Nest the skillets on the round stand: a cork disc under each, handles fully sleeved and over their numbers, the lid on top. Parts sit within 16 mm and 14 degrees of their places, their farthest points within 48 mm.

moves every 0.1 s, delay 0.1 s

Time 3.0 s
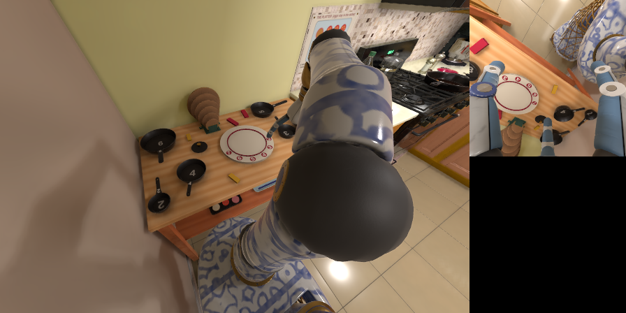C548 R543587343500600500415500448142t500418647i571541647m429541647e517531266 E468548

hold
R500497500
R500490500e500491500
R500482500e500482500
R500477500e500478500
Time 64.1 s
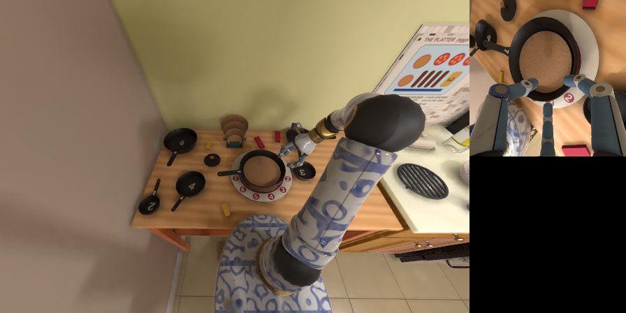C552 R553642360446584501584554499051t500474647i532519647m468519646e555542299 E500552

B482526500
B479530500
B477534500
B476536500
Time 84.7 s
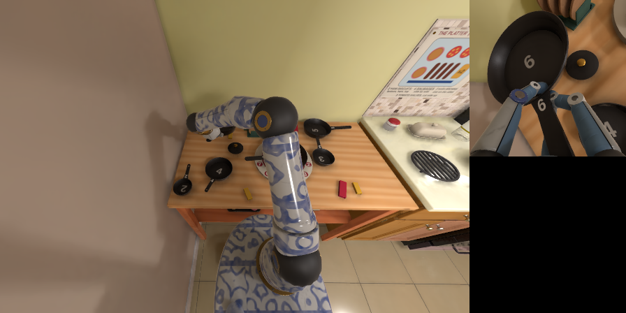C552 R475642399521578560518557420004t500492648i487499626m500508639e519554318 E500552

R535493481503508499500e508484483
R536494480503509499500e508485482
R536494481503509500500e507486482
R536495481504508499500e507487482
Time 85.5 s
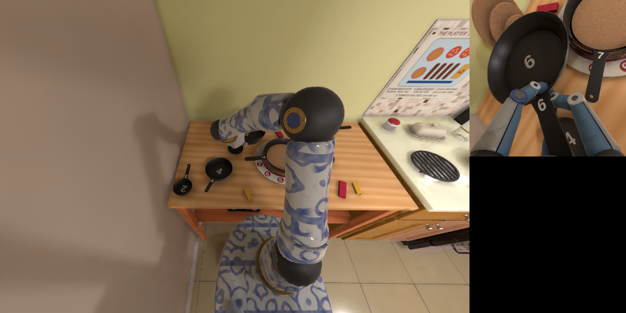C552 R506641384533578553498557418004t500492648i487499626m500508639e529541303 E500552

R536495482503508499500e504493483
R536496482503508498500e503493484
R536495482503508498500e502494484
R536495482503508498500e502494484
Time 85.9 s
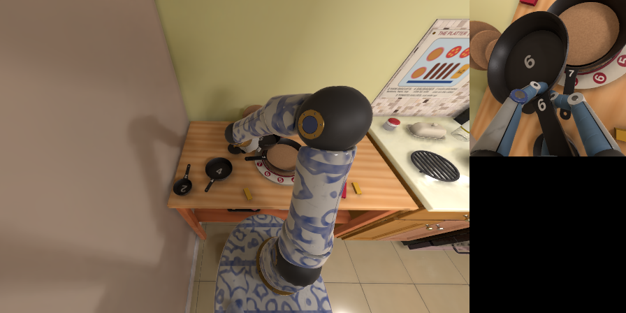C552 R522641377539578548488556418004t500492648i487499626m500508639e532537296 E500552

R536495482504508499500e502496484
R534495484504507499500e502497486
R531495485503507498500e501498488
R526495487503506498500e500499491
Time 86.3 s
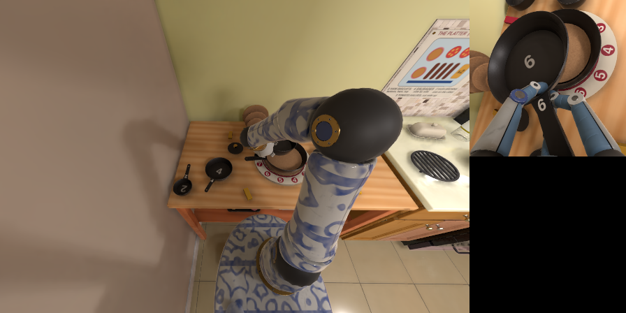C552 R538641370544578544478557420004t500492648i487499626m500508639e535534289 E500552

R519495490503504498500e499500494
R513494493503503497500e498500496
R507495495e498501498
R502495497e497502499
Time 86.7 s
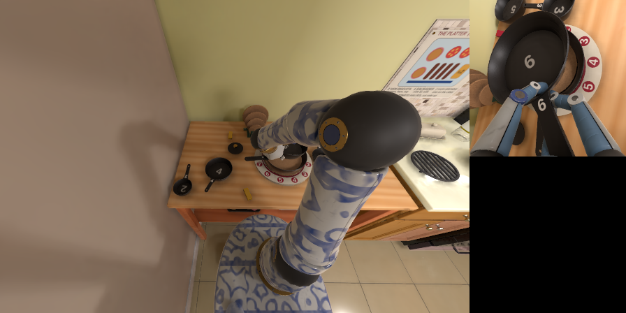C552 R547641365547578540473556422004t500492648i487499626m500508639e535533286 E500552

R501495498503500498500e497502499
R500494498503500497500e497502499
Re497501501
R499495499503500497500
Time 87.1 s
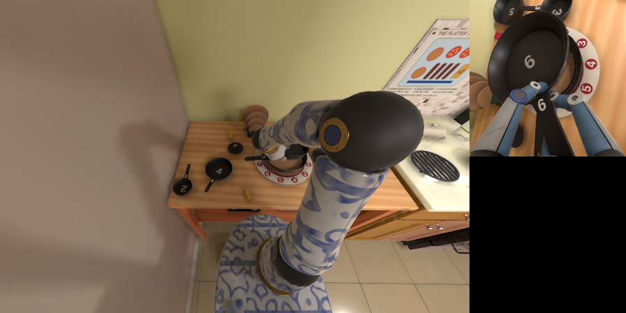C552 R548641365548578540473556422004t500492648i487499626m500508639e536533285 E500552

R500495498503500497500
R500495498
R499495499503500497500
R499495499
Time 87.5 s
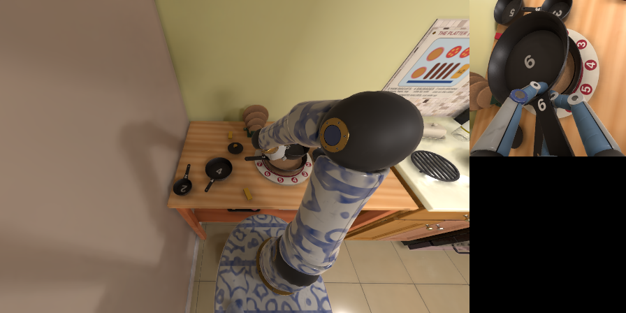C552 R549641365548578540473556422004t500492648i487499626m500508639e536533285 E500552

R499496499503500497500
R500499498
R500503498
R500509498
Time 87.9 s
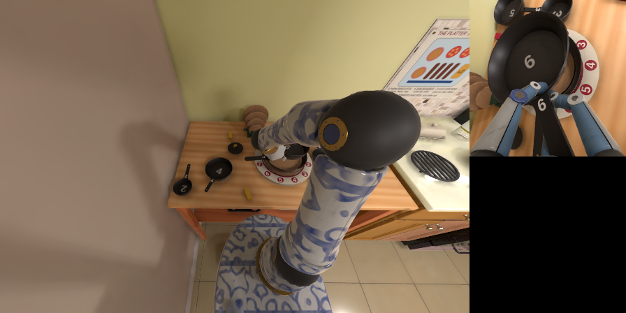C552 R549642365549578540474556422004t500492648i487499626m500508639e536534287 E500552

R500513498
R501515497
R501515497
R500512497503501499500
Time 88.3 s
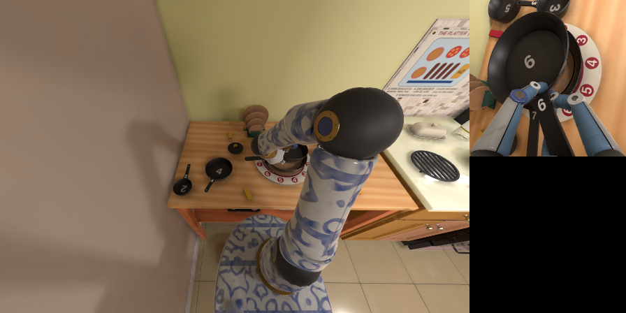C552 R549649365549578540474556422004t500492648i487499626m500508639e537536292 E500552

R499508498502503501500
R499505499501506505500
R498502499500509509500
R498501499500510511500
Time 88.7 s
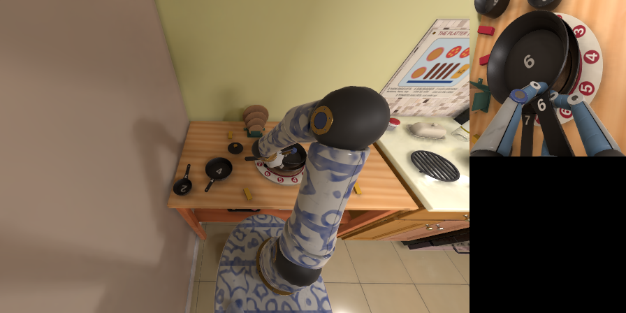C552 R549655364546581536467554423003t500491648i487498625m500507638e538538297 E500552

R498501499500511513500
R497500499500511514500
R497499500501510514500t500511495i496495492
R497498499501509512500i497495494m511490488
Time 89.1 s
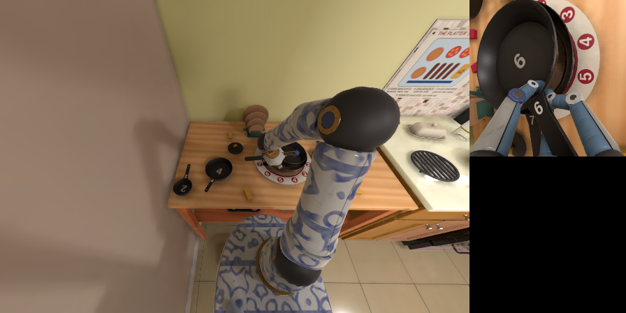C552 R548657364536589529446545429004t500487650i485495621m501501636e541538296 E500552

R498498499501507509500t500514494i497496495
R498498499500504506500
Ri498495495
hold
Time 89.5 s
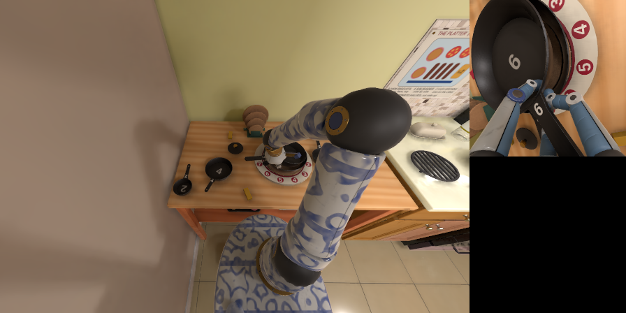C552 R547656364528592527434539435006t500484651i485495622m501501636e543537295 E500552

hold
Rt500488501
hold
R500499499t500489501
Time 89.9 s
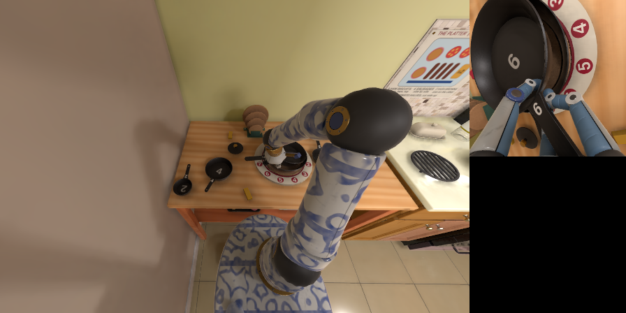C552 R547657364528592527434539435009t500480651i486493621m502499636e543537295 E500552

R501502500497500504500
Rt500498500
hold
R500498500t500497500
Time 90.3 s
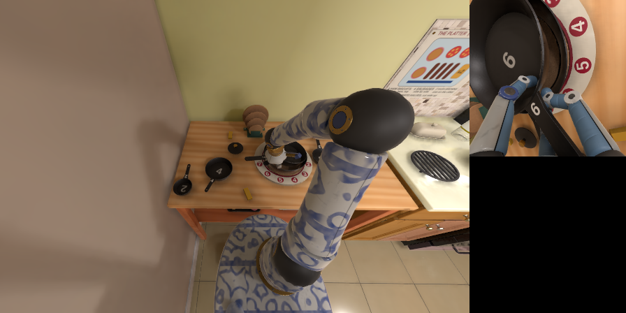C552 R547658364525594524433534434017t500471652i486491619m502497635e545538295 E500552

Rt500495500
Rt500494500
hold
hold
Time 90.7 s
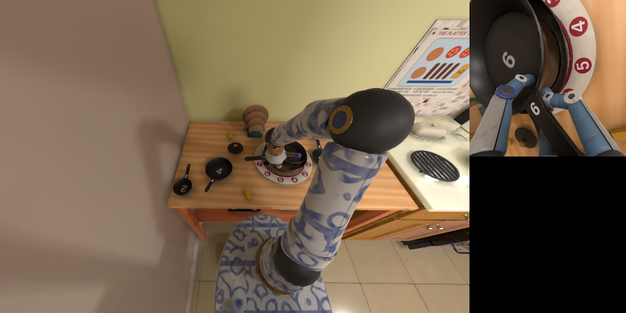C552 R547658364524594524433534434021t500466652i486491619m502496635e545538296 E500552

R497497497
R495496494
R492496492
R490498490
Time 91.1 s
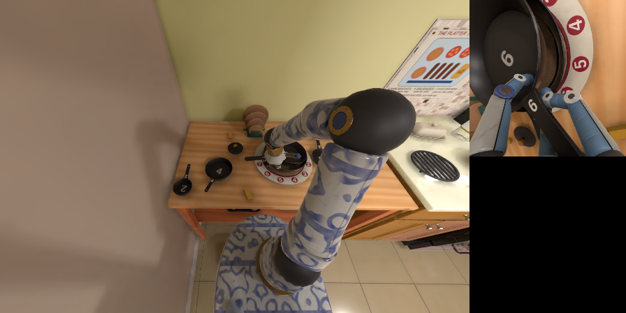C552 R545657363524594524433534434022t500465652i486491620m502496635e544537295 E500552

R491507491
R493515493t500499500
R496513496t500496499
R498508498t500495499
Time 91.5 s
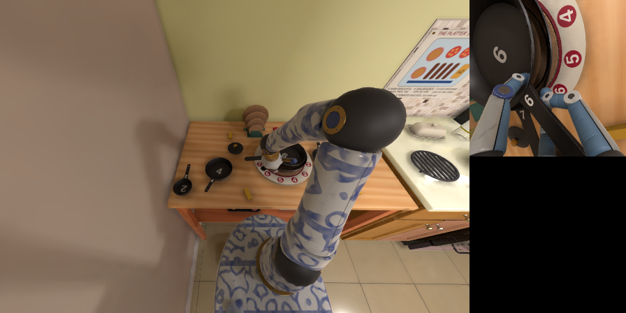C552 R542661360525594524433535434026t500461652i486489618m503494633e543538296 E500552

R500506499t500495499
Rt500494499
R501503500t500495499
hold
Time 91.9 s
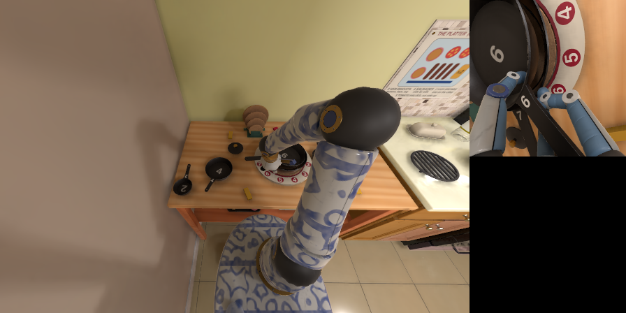C552 R542662360525594525433535434034t500454651i485487616m502491630e542538298 E500552

Ri504507510m500507506
R501503500i509509513m490513511
Ri509509513
Ri510509513m489512510
Ri510508513m488512510
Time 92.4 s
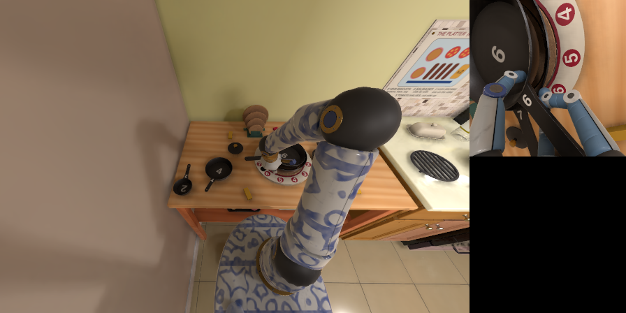C551 R542662360525594525433535435032t500452650i486489618m502494632e542538298 E500552

Ri511508513
Ri513507511m487507505
Ri513508511m487507504
Ri514508510m487507503
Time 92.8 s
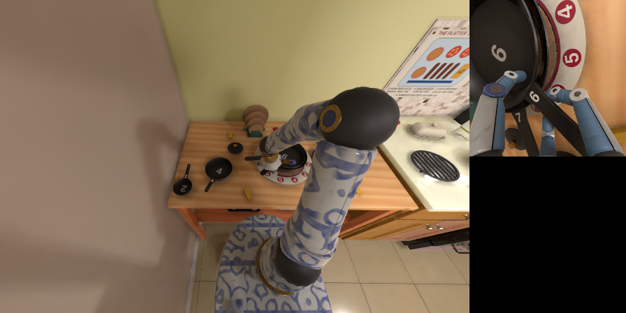C552 R542663360524594524433534434027t500452650i497498632m489507643e542539298 E500552

Ri515509509m488506502
Ri515509507m490505501
Ri514508505
Ri510506502
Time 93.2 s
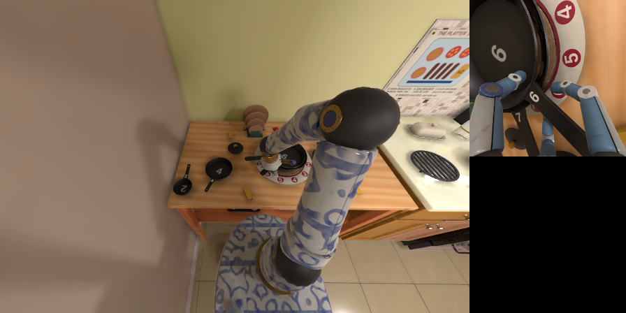C552 R542663359524594524433534434047t500452651i515508644m474515646e542539298 E500552

Ri506503501
hold
R500501500
R499502501
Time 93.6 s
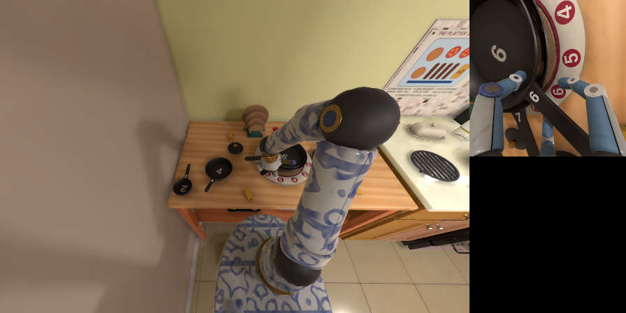C552 R542663359524594524433534434057t500452650i524514646m471517646e542539298 E500552

hold
hold
hold
R501494500
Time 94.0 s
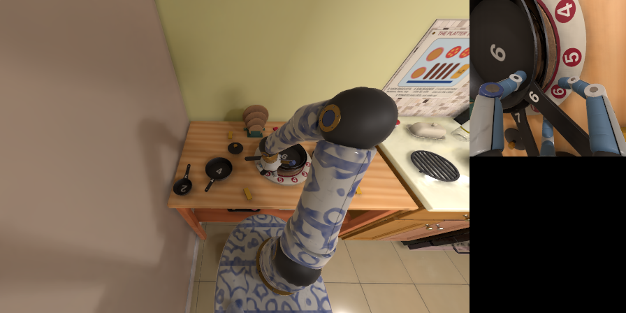C552 R542664360524594524433534434057t500452650i524514646m471517646e542539299 E500552

R500488500
R500480499
R500475500
R500477500
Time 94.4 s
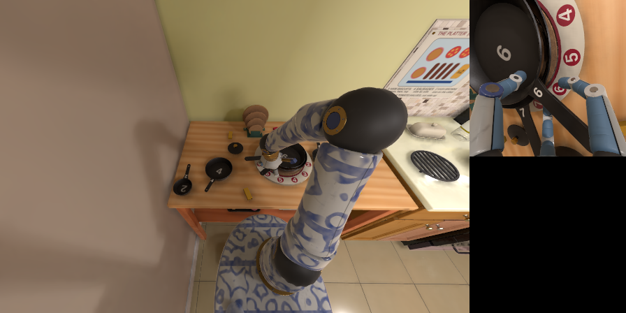C552 R542659360524594524433534434057t500452650i524514646m471517646e542537294 E500552

R500483500
R500491500
hold
hold
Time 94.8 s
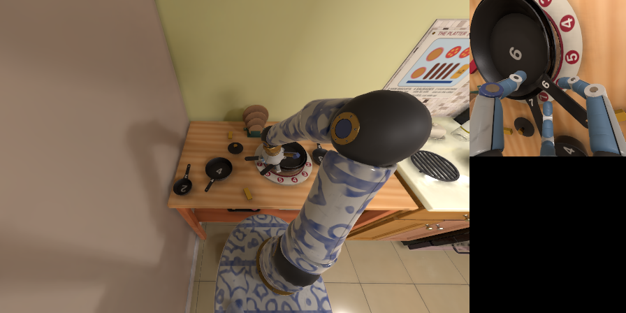C552 R542651360524594524433534434057t500452650i524514646m471517646e541534288 E500552

R500490500
R500481500
R500477499
R500478500
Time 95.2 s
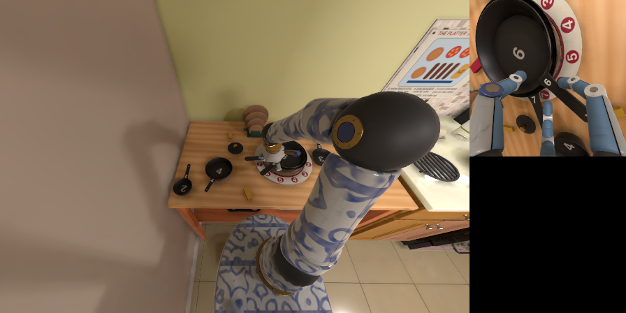C552 R542647359524594524433534434057t500452650i524514646m471517646e540533285 E500552

R500486500
hold
hold
hold
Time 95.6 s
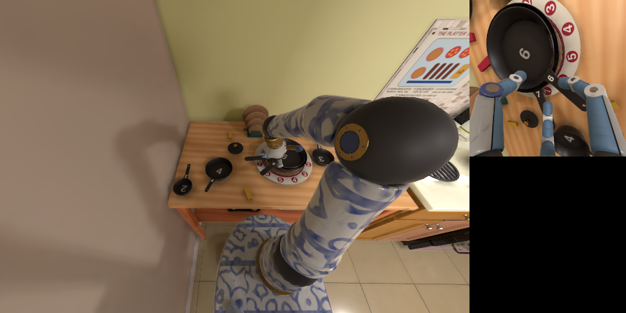C552 R542641359524594525433534434057t500452650i524514646m471517646e538532281 E500552

hold
B501495500
B504486500
B507474500
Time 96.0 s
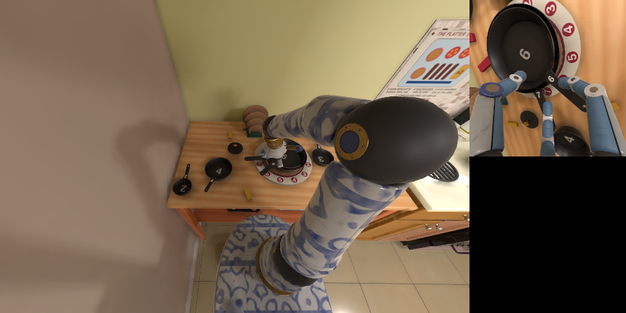C552 R542641360524594525433534434057t500452650i524514646m471517646e538532281 E500552

B510464500
B512456500
B515449500
B516443500
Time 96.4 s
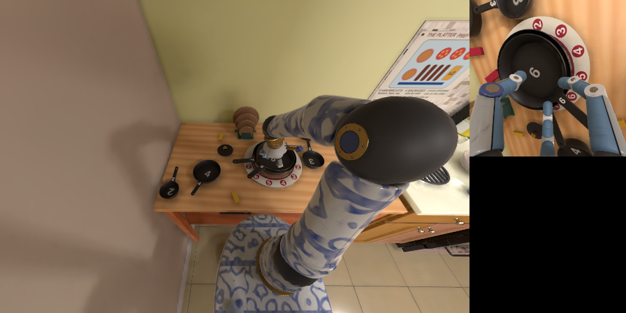C552 R542641360524594525433534434057t500452650i524514646m471517646e536532280 E500552

B517439500
B518436500
B518436500
B517438500
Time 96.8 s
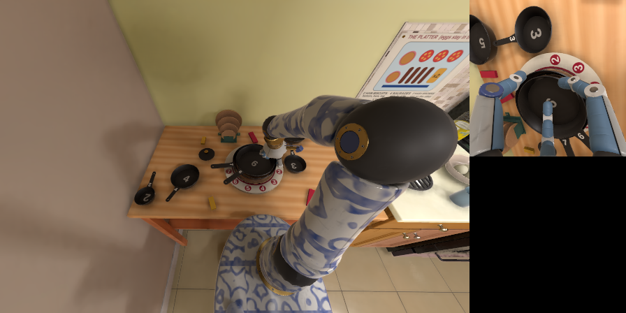C552 R542641359524594524433534434057t500452650i524514646m471517646e535532280 E500552

B516441501
B515446501
B513453500
R499500500500500499500 B511461500
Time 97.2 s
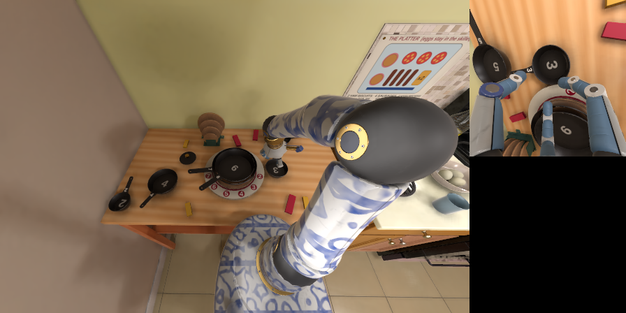C552 R542641359524594524433534434057t500452650i524514646m471517646e535532280 E500552

B508470500
B506481500
B503491500
hold
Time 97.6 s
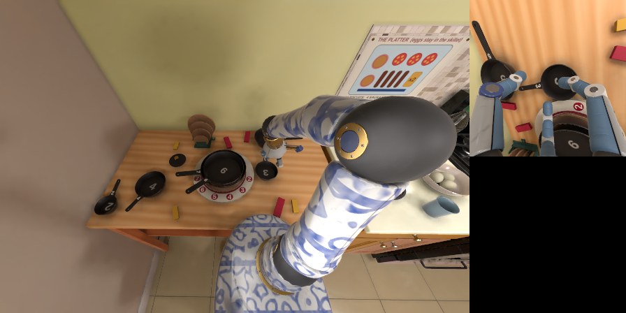C552 R542641360524594524433535434057t500452650i524514646m471517646e538532281 E500552

hold
hold
hold
Rt500515497i505503500
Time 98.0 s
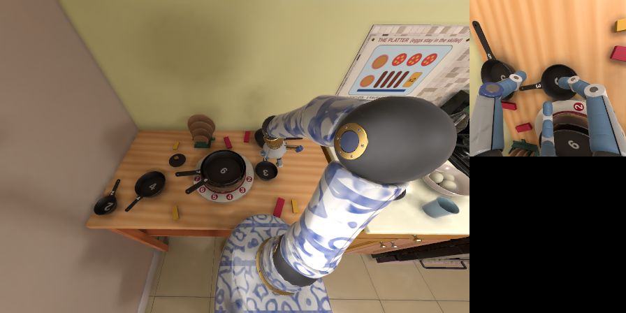C552 R542641360525594524433535434057t500452650i524514646m471517646e538532281 E500552

Rt500524497
Rt500521498
Rt500517498
Rt500512498
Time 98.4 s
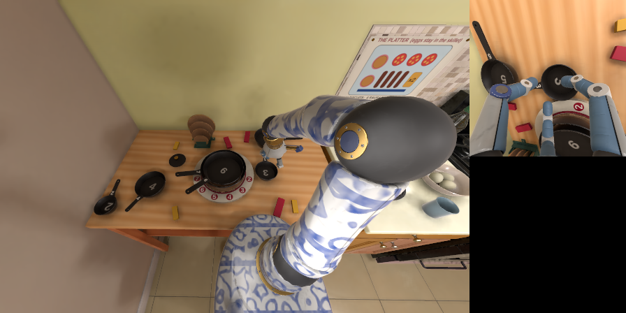C552 R542641360525594524433535434046t500474648i529516646m471517646e539532281 E500552

Rt500508499
hold
hold
hold
R493496505501502503500
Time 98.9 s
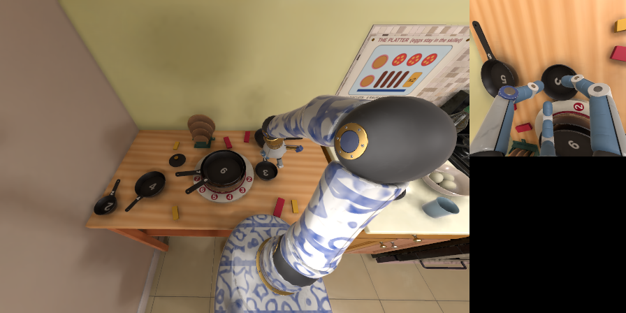C552 R542641360525594524433535434040t500484647i529517646m471517646e539532281 E500552

R486493512502505506500
R477489519503509509500
R470486525503511511500
R468485527503512513500
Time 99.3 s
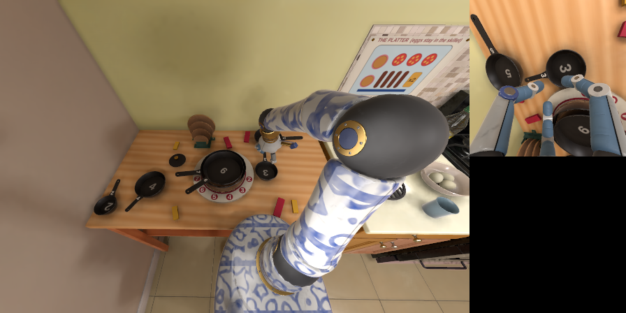C552 R534638366518595525424529443040t500484647i529517646m471517646e539533283 E500552

R467486527503513513500
R467489527503513513500
R466492528502512514500
R466495529502512514500
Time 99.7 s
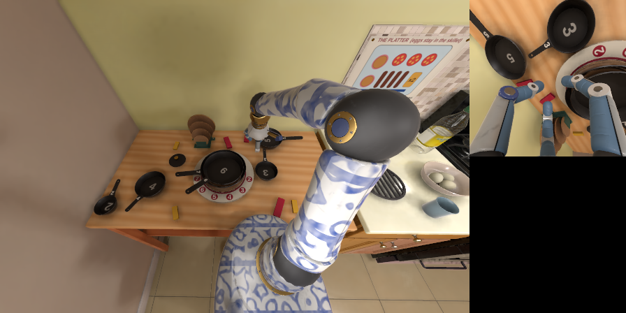C552 R519632378504596527410515460040t500484647i529517646m471517646e540535291 E500552

R465498529502512513500
R465499529501512513500
R465500529500513514500
R466500529500512514500
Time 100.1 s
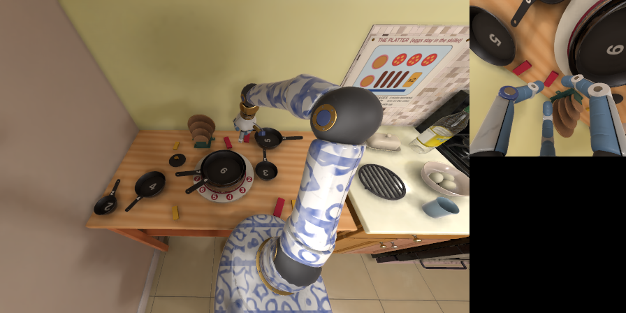C552 R503631391491596528402497478040t500484647i529517646m471517646e541540302 E500552

R465500529500512514500
R466500529500512514500
R467500528499512514500
R472500524499510512500
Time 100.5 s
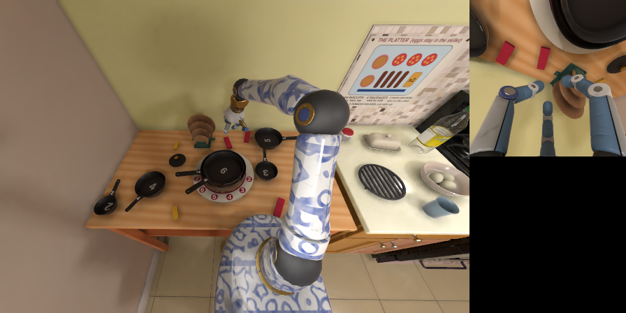C552 R488631403477593529403477497040t500484647i529517646m471517646e538548313 E500552

R478500518499509509500
R488500509496517509500
R496500503492527511500
R501499500489535513500
